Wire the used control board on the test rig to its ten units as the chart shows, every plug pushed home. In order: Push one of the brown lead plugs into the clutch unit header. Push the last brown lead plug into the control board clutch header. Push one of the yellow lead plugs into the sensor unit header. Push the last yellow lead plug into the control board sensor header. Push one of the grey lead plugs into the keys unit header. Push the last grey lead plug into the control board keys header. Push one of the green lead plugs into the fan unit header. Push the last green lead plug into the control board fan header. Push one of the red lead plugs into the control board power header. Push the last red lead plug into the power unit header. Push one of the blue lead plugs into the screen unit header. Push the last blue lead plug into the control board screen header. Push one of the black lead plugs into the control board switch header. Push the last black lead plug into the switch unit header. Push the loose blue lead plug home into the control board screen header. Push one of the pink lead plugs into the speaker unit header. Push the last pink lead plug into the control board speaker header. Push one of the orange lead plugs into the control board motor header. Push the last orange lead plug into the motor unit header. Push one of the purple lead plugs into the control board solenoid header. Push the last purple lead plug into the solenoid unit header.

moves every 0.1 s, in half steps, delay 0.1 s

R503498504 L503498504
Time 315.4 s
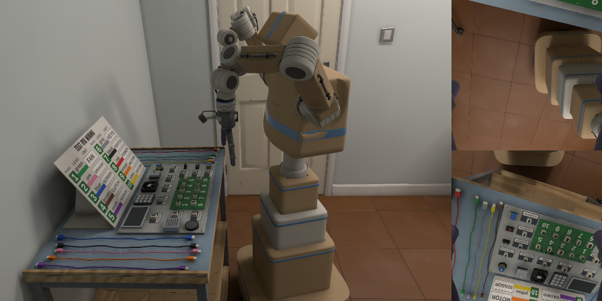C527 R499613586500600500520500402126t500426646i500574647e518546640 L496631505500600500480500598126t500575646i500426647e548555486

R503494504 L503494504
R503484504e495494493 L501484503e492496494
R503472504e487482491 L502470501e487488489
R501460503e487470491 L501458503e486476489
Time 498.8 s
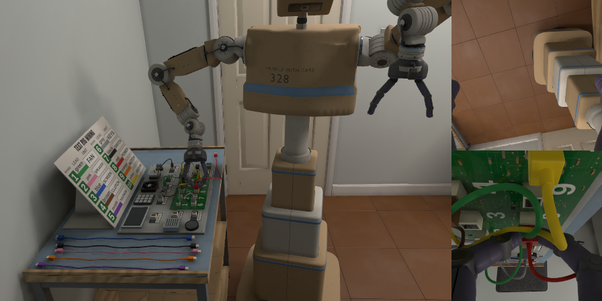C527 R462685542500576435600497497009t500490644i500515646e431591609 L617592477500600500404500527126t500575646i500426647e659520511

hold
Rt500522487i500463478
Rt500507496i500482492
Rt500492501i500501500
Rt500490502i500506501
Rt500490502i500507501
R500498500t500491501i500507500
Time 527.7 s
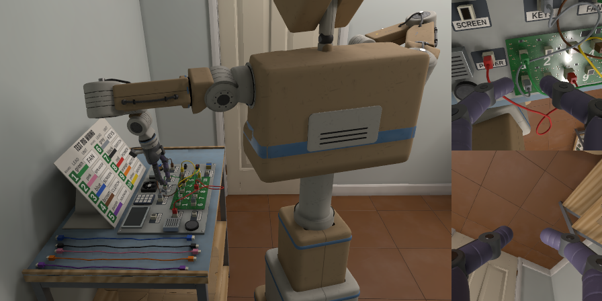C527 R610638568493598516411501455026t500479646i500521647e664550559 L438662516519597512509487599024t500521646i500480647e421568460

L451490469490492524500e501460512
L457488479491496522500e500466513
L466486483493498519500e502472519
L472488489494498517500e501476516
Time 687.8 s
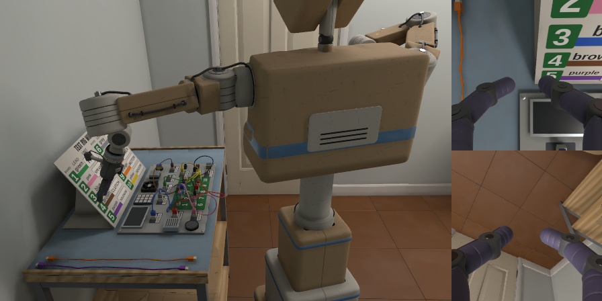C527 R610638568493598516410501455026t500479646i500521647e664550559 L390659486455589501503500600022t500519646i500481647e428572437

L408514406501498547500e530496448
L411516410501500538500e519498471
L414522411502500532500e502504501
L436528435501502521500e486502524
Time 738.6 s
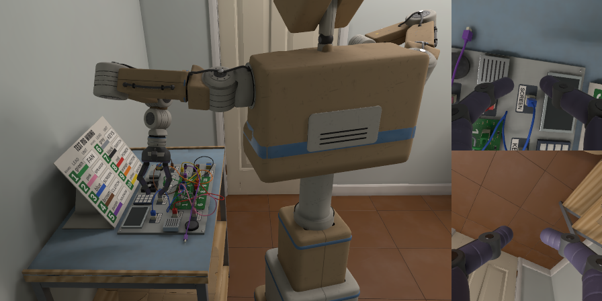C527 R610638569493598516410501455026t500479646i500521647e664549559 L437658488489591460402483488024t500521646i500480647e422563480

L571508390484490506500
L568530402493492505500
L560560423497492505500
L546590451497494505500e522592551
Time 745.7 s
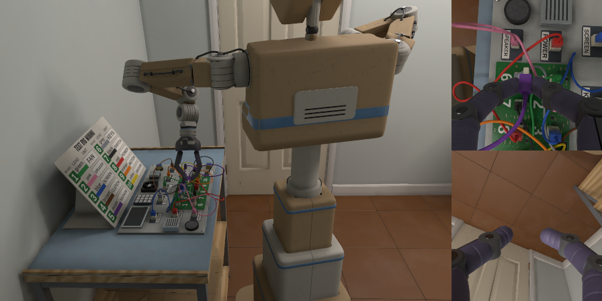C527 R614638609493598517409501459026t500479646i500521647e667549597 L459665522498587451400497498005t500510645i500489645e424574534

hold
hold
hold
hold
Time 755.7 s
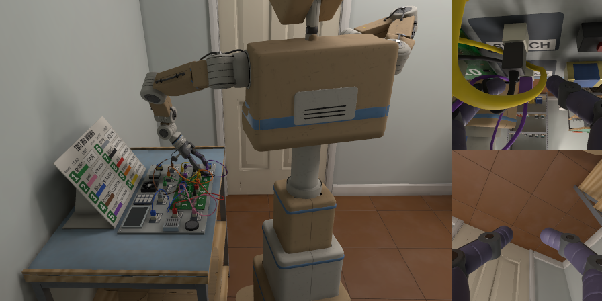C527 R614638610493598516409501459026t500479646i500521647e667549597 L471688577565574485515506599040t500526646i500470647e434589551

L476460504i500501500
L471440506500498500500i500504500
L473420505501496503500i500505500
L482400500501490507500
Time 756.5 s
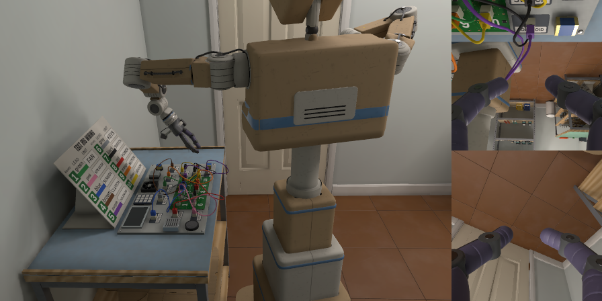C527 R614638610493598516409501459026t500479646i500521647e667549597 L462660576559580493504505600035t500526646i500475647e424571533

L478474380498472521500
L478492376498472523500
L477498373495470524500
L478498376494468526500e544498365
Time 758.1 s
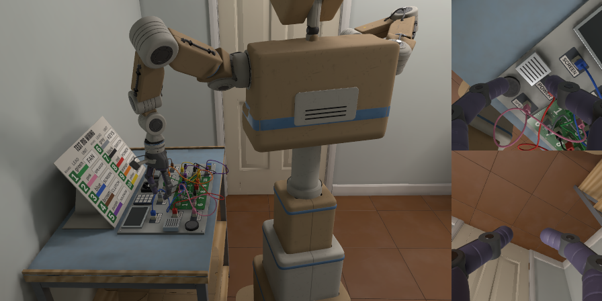C527 R614638610493598516409501459026t500479646i500521647e667549598 L441654478497600494424502565034t500526646i500475647e457534461

L483498416491486509500e497486510
L487500431495490506500e492492512
L490498448496494505500e489496513
L495498469e492498507
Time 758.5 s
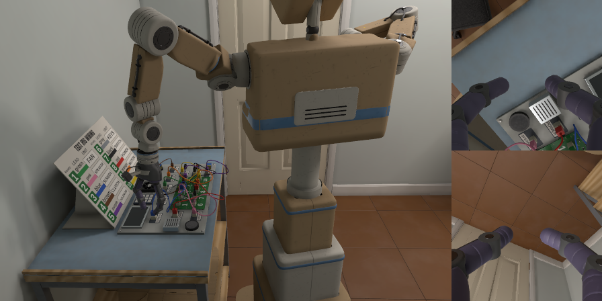C527 R614638609493598516409501459026t500479646i500521647e667549598 L437654460491599487417500556034t500526646i500475647e456530464

hold
hold
hold
hold
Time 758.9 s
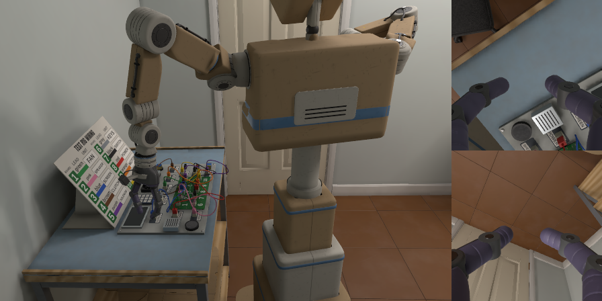C527 R614638609493598516409501459026t500479646i500521647e667549598 L436654456490598486417500555034t500526646i500475647e455530465

hold
hold
hold
hold
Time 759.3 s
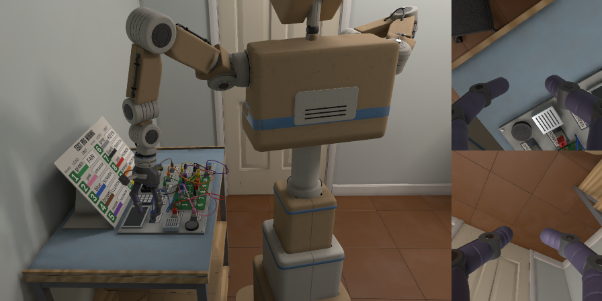C527 R614638609493598516409501459026t500479646i500521647e667549598 L436654456490598486417500555034t500526646i500475647e455530465

hold
hold
hold
hold
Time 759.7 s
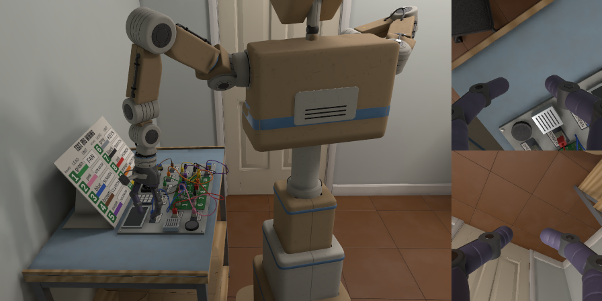C527 R614638609493598516409501459026t500479646i500521647e667549598 L436654456490598486417500555034t500526646i500475647e455530465

done
